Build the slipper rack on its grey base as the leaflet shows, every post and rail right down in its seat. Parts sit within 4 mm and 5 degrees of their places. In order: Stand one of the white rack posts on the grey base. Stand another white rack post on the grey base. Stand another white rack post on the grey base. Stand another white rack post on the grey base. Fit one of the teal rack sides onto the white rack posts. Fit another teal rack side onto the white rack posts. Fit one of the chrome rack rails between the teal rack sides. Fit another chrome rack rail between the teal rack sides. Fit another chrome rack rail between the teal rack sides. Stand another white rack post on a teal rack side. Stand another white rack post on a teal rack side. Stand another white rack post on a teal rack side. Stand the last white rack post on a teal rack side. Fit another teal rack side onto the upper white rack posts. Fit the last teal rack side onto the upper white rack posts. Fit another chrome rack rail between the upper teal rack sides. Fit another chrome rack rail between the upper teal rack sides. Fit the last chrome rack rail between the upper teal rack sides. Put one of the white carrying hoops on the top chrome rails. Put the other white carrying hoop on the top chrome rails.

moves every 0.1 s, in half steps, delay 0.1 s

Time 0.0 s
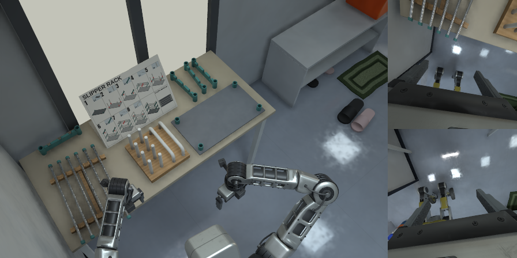C558 R538830380500600500575500566110e609785371 L442838370500600500575500566110e440794298

hold
R500496500 L500496500
R500484500e500484500 L500484500e500484500
R500468500e500468500 L500468500e500468500
R500456500e500458500 L500456500e500458500
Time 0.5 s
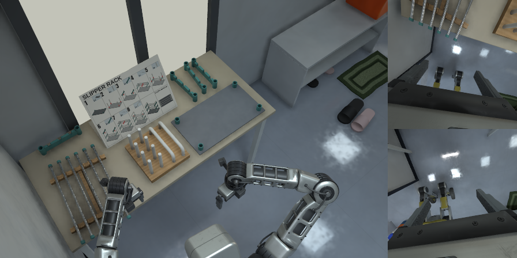C558 R538828380500600500575500566110e609784371 L442836370500600500575500566110e440793298

R500448500e499454497 L500448500e504454501
R500452500e499454497 L500452500e502456501
R500456500e500458500 L500456500e500458500
R500460500e500460500 L500460500e500458500
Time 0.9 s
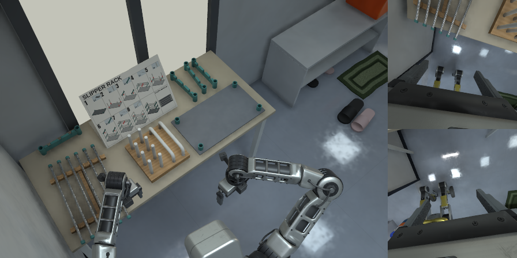C558 R538817380500600500575500566110e609774370 L442825369500600500575500566110e440784298

R500460500e500460500 L500460500e500460500
R500460500e500460500 L502460501e500460500
R500460500e500460500 L500460500e500460500
R500462500e500460500 L500462500e500460500
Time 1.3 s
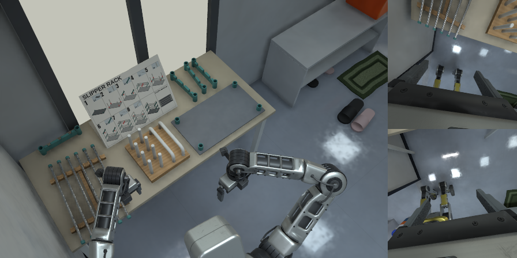C558 R538808380500600500575500566110e609765370 L442816370500600500575500566110e440775298

R500466500e501462503 L500464500e498462499
R500474500e501466504 L500474500e494464498
Re501480503
hold
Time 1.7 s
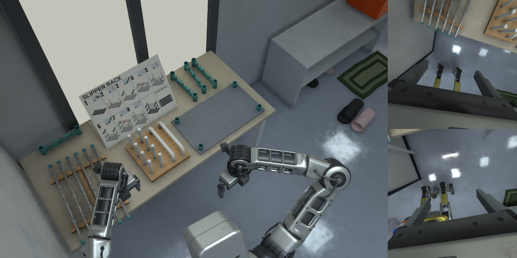C558 R538802380500600500575500566110e609757371 L442810370500600500575500566110e440767298

hold
hold
hold
L500498500 B500500499
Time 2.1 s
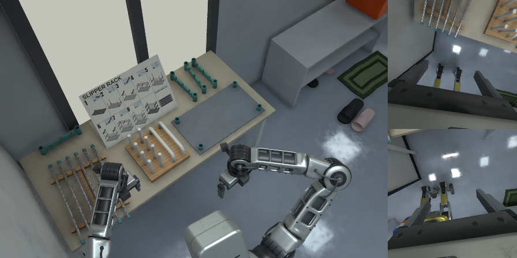C558 R538802380500600500575500566110e609757371 L442810369500600500575500566110e439766298

B500500493
B500500481
L502500501 B500500467
R502500501 B500500454
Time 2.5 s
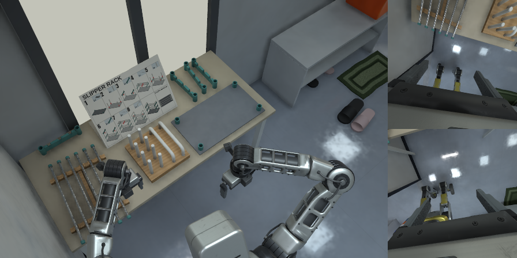C558 R542802380500600500578500563110e611756369 L445810373500600500578500563110e440766301

L501500503 B500500444
R503500499 B500500435
L502500501 B500500429
B500500425
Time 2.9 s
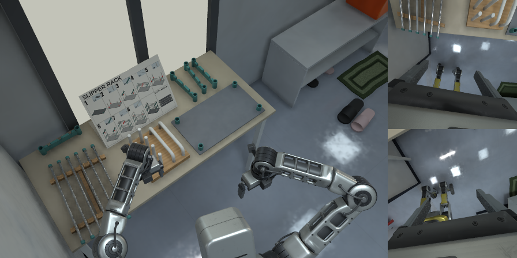C558 R559802378500600500587500548110e625757356 L463810388500600500587500549110e445766316

B500500424
B500500426
B500500430
B500500437
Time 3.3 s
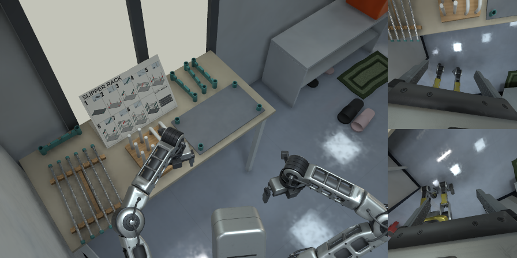C558 R581802370500600500596500528110e640757334 L489810401500600500596500528110e456766336

B500500446
B500500458
B500500471
L498500499 B500500484
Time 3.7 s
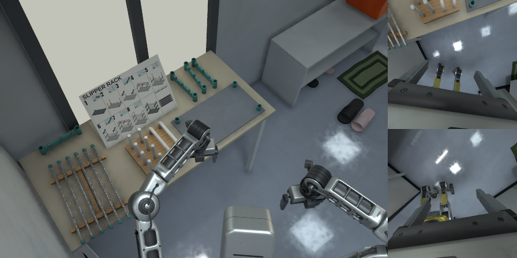C558 R593802363500600500599500514110e647757317 L507810407500600500599500514110e466766348

R497500501 L496500499
hold
hold
hold
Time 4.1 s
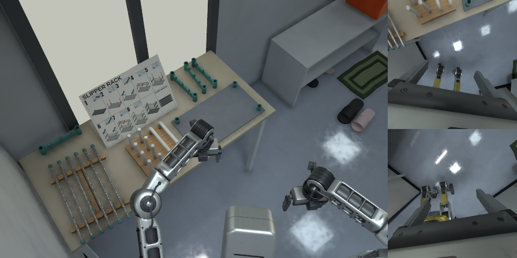C558 R595802362500600500599500511110e648757314 L510810407500600500599500511110e467766350

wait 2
L503500499501498498500
L507502498499496496500
L513502498498492493500
L518504498497488490500
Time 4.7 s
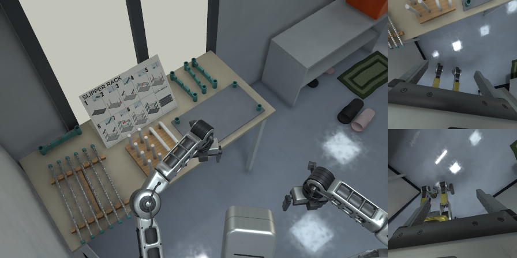C558 R595802362500600500599500511110e648757314 L510810407501600500599499513110e467766350

L523504495496486486500
L528504493495482483500e492500497
L532504492494478481500e492498497
L539502491493474478500e492502499
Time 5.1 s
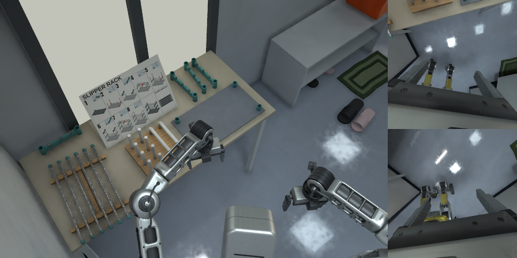C558 R595802362500600500599500511110e648756314 L515811406511599498597490524110e466767350

L542500489490470475500e489506500
L546496489487466472500e489506500
L549492488481464470500e490504499
L553490487477460469500
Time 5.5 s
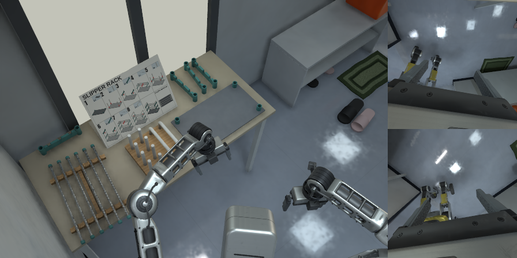C558 R595802362500600500599500511110e648757314 L524811404529595495586476545110e464768350

L556484486473456467500
L557478484468454465500e485508501
L556472486461452465500e485506499
L553466489455448465500e484506498
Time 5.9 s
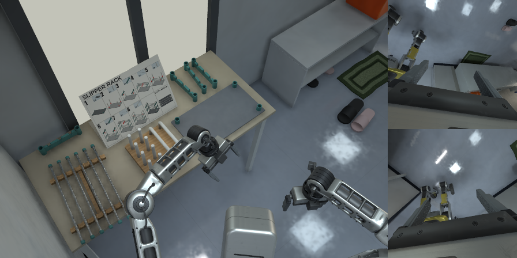C558 R595802362500600500599500511110e648757314 L536808401554584490560471575110e462769350

L552460491449446463500e484506498
L549454494441446462500e482510498
L545448499433448461500e484512498
L539446503427448461500
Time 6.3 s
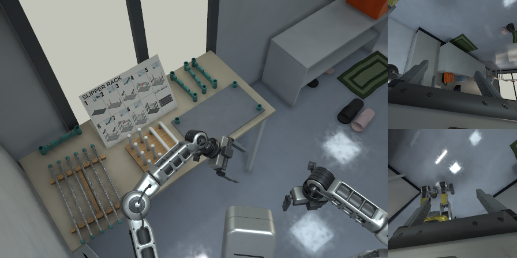C558 R595802362500600500599500511110e648757314 L547799399578562489519494598110e458771350

L531444509420448461500
L523440514414450461500
L515442522408454461500
L506446530401456461500
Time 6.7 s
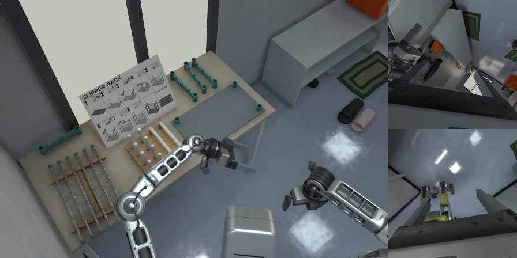C558 R595802362500600500599500511110e648757314 L554789400593536493491542590110e454773350

L498450535398460460500e480508495
L490456541392462458500e481506493
L484468545388466456500
L476480549387468454500
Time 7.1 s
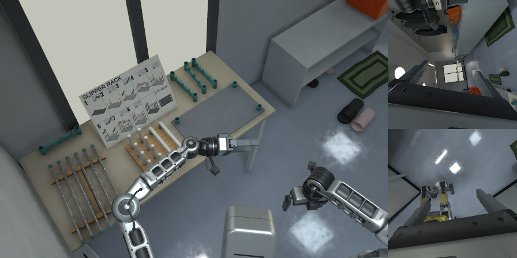C558 R595802362500600500599500511110e648756314 L554776408599504512493597523110e450775349

L472490549385472453500
L466502549384474450500
L464516549384476450500
L461530544383476448500
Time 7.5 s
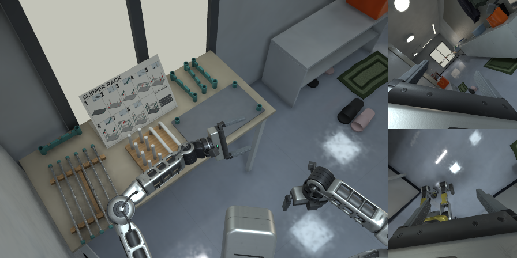C558 R595802362500600500599500511110e648757314 L549774419593491536530577444110e446778348

L461542537385476449500
L461554531385476447500
L459566526385472449500
L450586521383466452500e482510491
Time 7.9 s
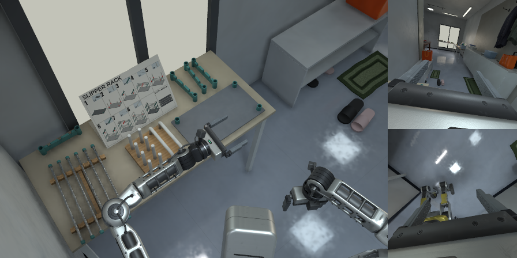C558 R595802362500600500599500511110e648757314 L540782427582499558558494418110e442781347

L442598515393460466500
L432602512418460492500
L427592508445466519500e490498492
L423578500461476537500e493500495
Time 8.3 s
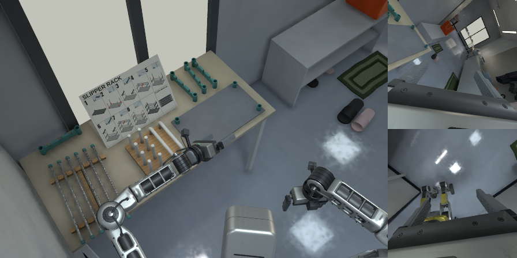C558 R595802362500600500599500511110e648757314 L528802431566531569566432467110e438782344

L420570493468484544500e494494494
L421562485471492545500e496492494
L424554475472496543500e496494494
L428548468469498540500e497496497
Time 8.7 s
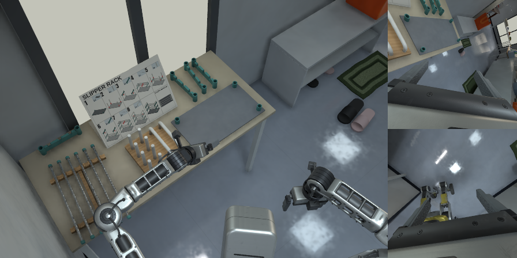C558 R595802362500600500599500511110e648757314 L511818429543564564586450493110e437782343

L431542461468500535500e497496497
L432536457468500531500e496494494
L434532453467500527500e494498494
L436528452469500523500e492500493
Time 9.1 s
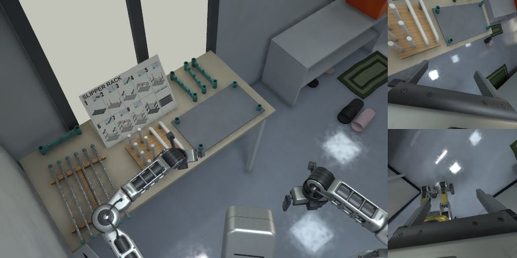C558 R595802362500600500599500511110e648757314 L498826422525583549596471501110e436781342

L441524451468500518500e490502492
L443520452469498517500
L449518452470496513500
L455514454473496510500
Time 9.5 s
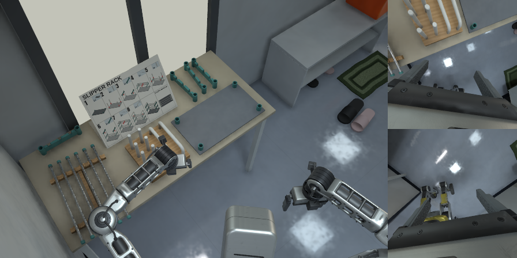C558 R595802362500600500599500511110e648756314 L483832411509596526599489507110e433781340

L459510460476498508500
L464508464480498508500
L473506469483498505500
L479504476486498504500
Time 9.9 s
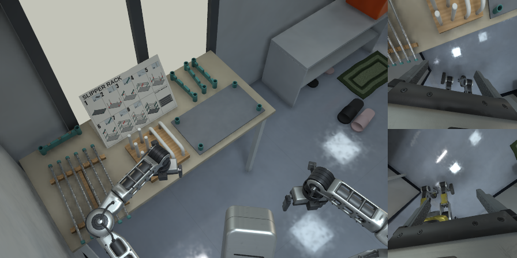C558 R595802362500600500599500511110e648757314 L474835402502600509599497510110e431781338

L483504483489498502500
L489502490493498502500
L496500494
hold
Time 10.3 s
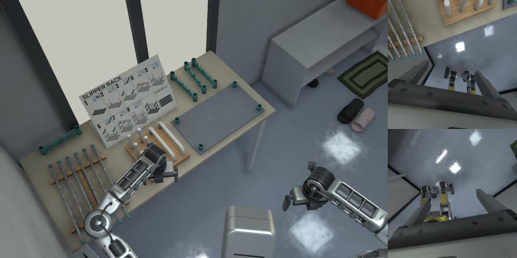C558 R595802362500600500599500511110e648757314 L470836398500600501599499511110e430782338

hold
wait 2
R496500499499504504500
R492500497499508508500
R487500495499514515500e508508490
